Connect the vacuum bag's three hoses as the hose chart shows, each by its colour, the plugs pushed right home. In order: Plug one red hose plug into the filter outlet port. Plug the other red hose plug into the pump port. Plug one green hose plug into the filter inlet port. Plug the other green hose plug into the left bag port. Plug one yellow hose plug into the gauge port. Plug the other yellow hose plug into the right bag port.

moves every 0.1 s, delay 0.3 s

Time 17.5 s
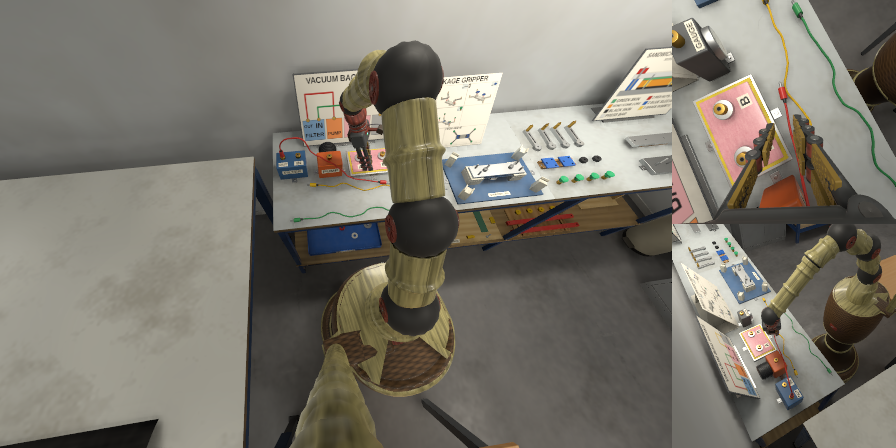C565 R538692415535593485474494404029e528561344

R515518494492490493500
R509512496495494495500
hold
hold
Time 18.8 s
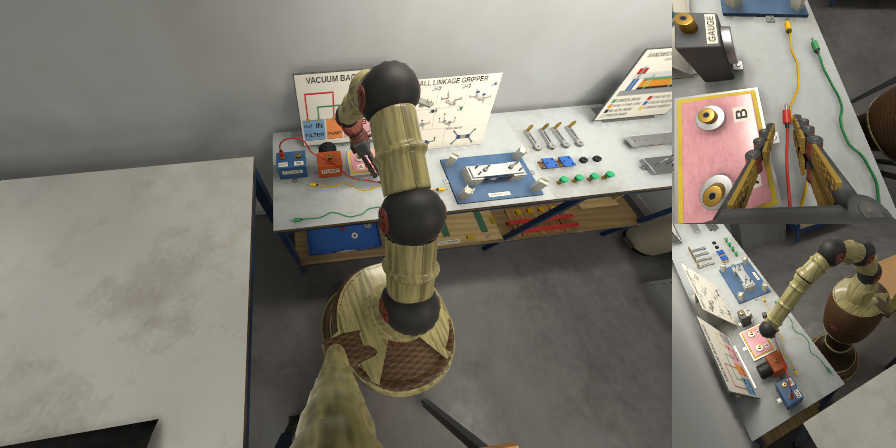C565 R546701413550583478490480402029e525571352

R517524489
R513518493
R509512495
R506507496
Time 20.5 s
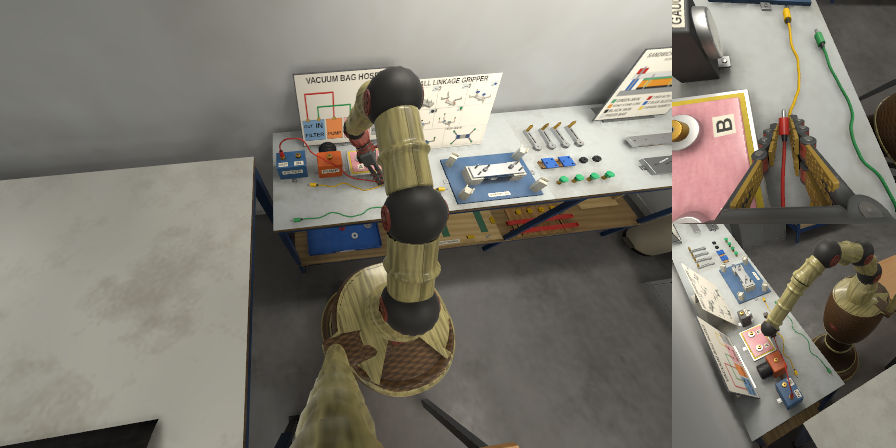C565 R553711410550584478491480402017e528574354

R501484496503502502500
R502470494505504504500
R502463493509508508500
R502469492511510510500
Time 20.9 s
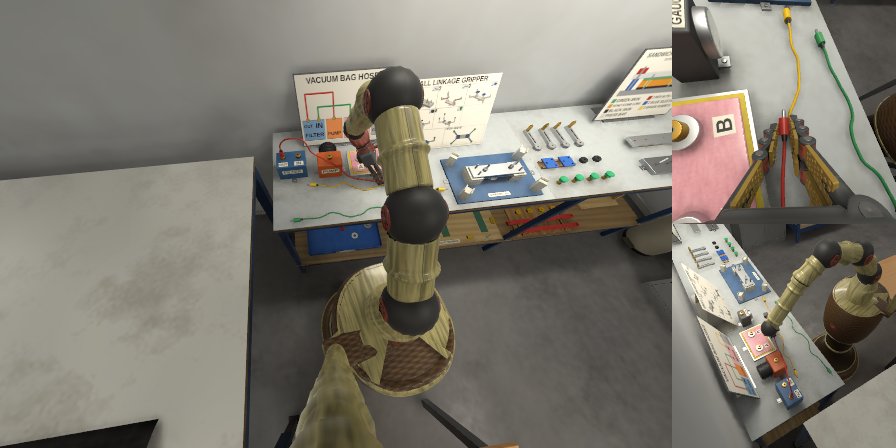C565 R553710409549584478490481402016e529573353

R501473494512511511500
R498475495512511511500
R495475495512512511500
R492475494512512511500
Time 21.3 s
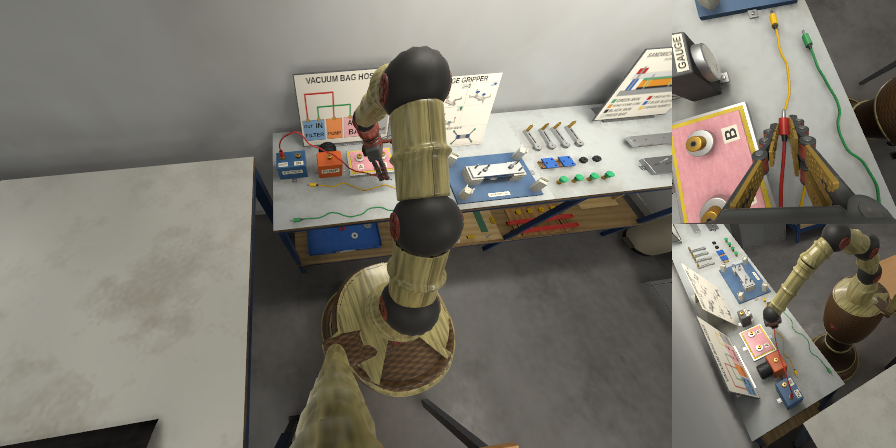C565 R553697407536592487480494402016e534558342

R488476494511511512500
R485478493511511512500
R482481494511512512500
R479483494511512512500
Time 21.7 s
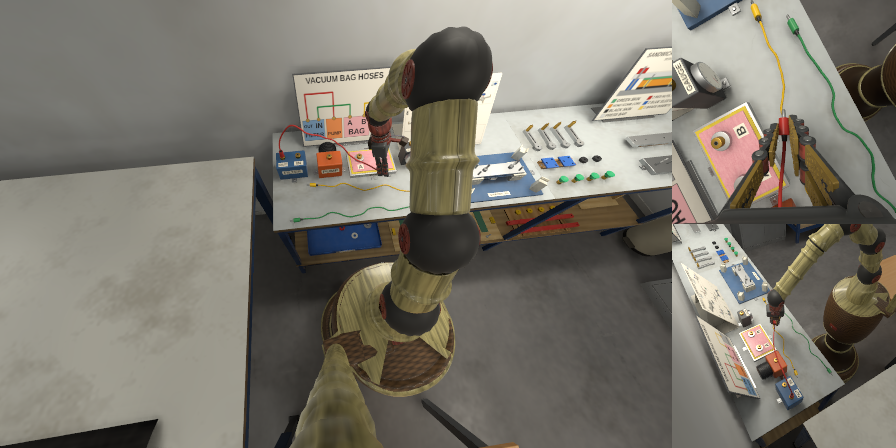C565 R550688405520598498464506407016e539548329

R475486495511511512500
R473488495511511512500
R471490495511512512500
R469490495510513512500
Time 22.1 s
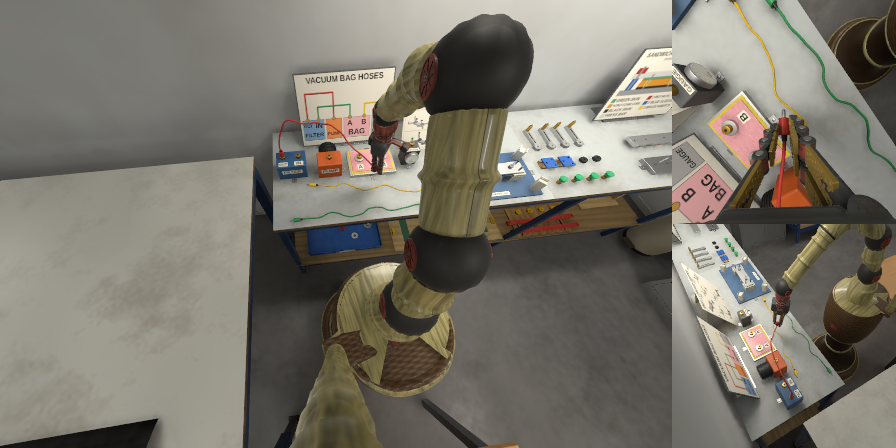C565 R542682404505599512448513416016e540541318

R467490495510513512500
R466490494510512512500
R465490494511512512500
R466490494511513511500
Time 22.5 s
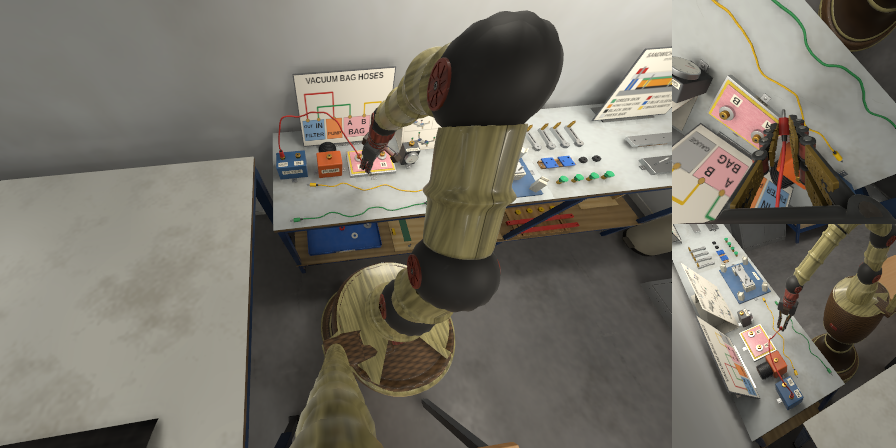C565 R529678402493596527432515429016e539537309

R467490495511514510500
R467491496511514510500e491498488
R468493498511513509500
R471494501511513508500
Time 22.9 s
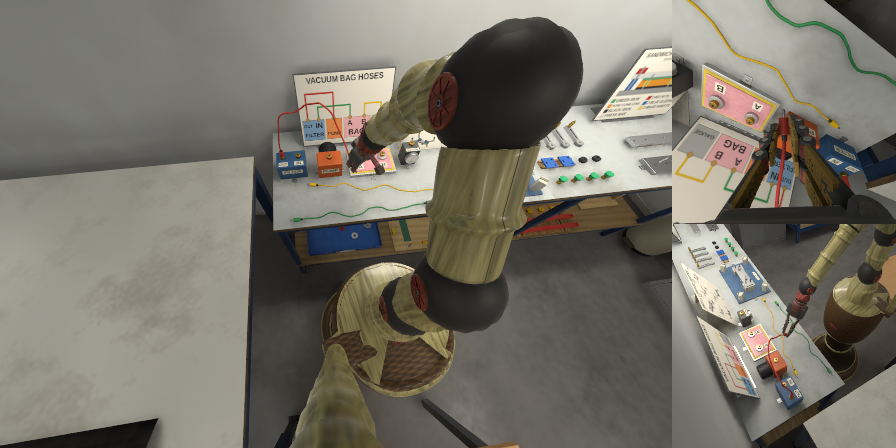C565 R516674401487589543418515445016e536535300

R473495506512513508500
R476496510512514508500
R479499514513514508500
R482501518513513507500
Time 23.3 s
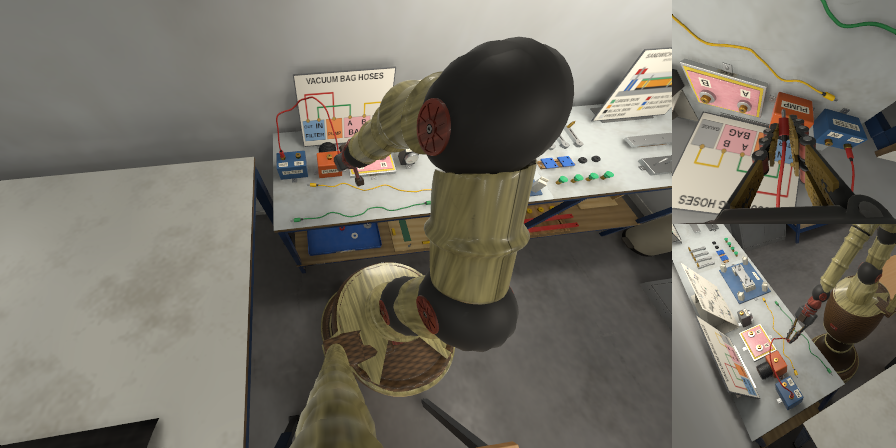C565 R504673402487579559407512464016e533538295

R486503519513513507500
R490503520514513507500
R493504520514513507500
R495505521513512506500
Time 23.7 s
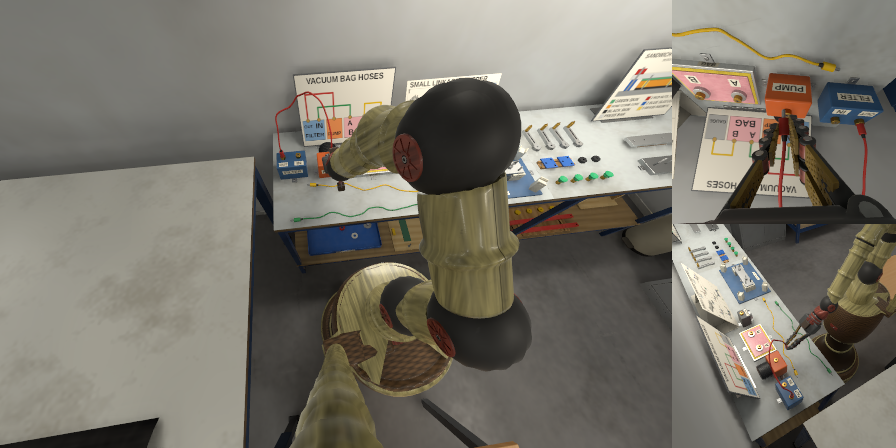C565 R497674409494567574401508485016e528545298

R496506525509508504500
R496506527505504502500
R498503519
R500499507
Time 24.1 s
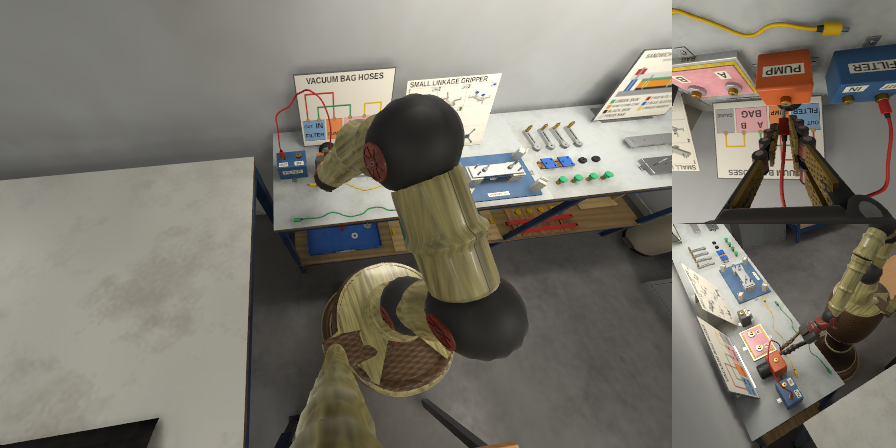C565 R495676418502553584400501502016e521553306

R501497499
hold
hold
hold
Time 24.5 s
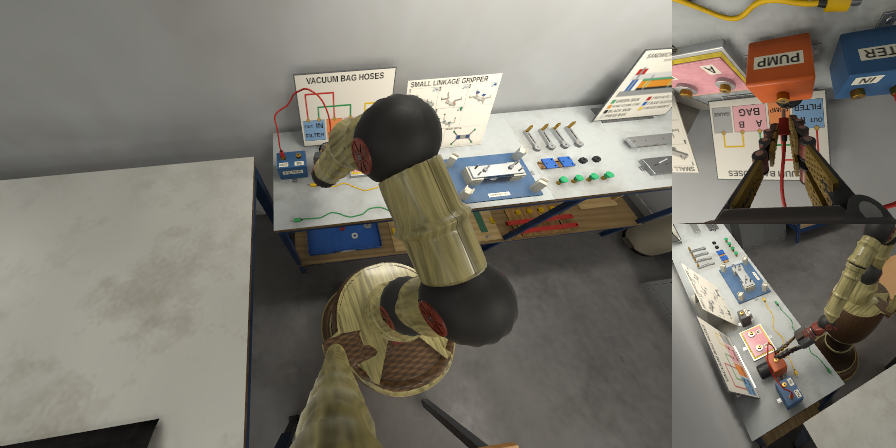C565 R494677422503552585400500503016e520555308

R501503501501500500500
R501506500
R501508499
R501506498
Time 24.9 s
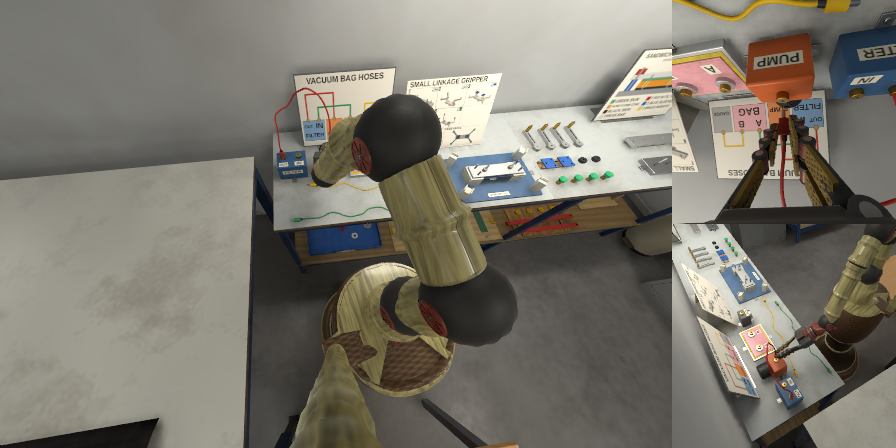C565 R494678423503552585400501503016e520556309

R502505499
R502504499
R502506499
R501507499
